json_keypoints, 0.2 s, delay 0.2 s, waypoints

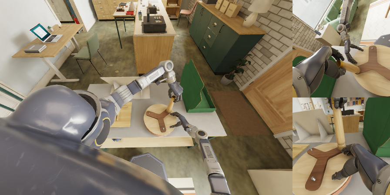R 479 31 81, -17 69 -70, 91 38 15, 88, tips 16 -4 125, 21 98 125, 4 99 125, -13 99 122, -28 99 105. L 549 91 255, 0 0 -100, 22 98 0, 26, tips 12 -26 124, 23 -67 125, 5 -67 125, -10 -43 56, -22 -41 51. Base. Head 32 54. Camera 118 39 827, 49 31 -82, 53 -85 -1
{"right": {"points": [499.7, -52.0, 164.7, 430.2, 10.8, 72.3, 528.7, 51.5, 88.9], "thumb": [16.0, -4.4, 125.0], "index": [21.0, 98.1, 125.3], "middle": [4.1, 98.7, 125.3], "ring": [-12.7, 99.1, 121.8], "little": [-27.9, 99.0, 105.2]}, "left": {"points": [548.3, 91.3, 375.3, 553.8, 113.7, 255.3, 543.7, 68.6, 255.4], "thumb": [11.8, -25.9, 124.0], "index": [23.1, -67.0, 125.2], "middle": [5.3, -67.3, 124.8], "ring": [-9.9, -43.4, 55.6], "little": [-21.7, -41.3, 50.7]}, "base": [0.0, 0.0, 0.000], "head": [0.557, 0.941]}

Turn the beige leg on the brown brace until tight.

{"right": {"points": [497.9, -52.2, 158.7, 428.2, 10.3, 66.3, 526.4, 50.9, 82.3], "thumb": [4.6, -3.7, 123.5], "middle": [4.0, 98.5, 125.3], "ring": [-14.2, 95.4, 122.5], "little": [-28.0, 99.4, 105.0]}, "left": {"points": [549.1, 91.4, 375.0, 534.8, 112.4, 255.0, 564.0, 70.9, 255.0], "thumb": [12.1, -23.2, 124.0], "index": [22.9, -69.1, 125.2], "middle": [5.3, -68.8, 124.6], "ring": [-10.3, -43.0, 55.7], "little": [-20.9, -40.5, 51.5]}, "base": [0.2, -0.3, -0.001]}
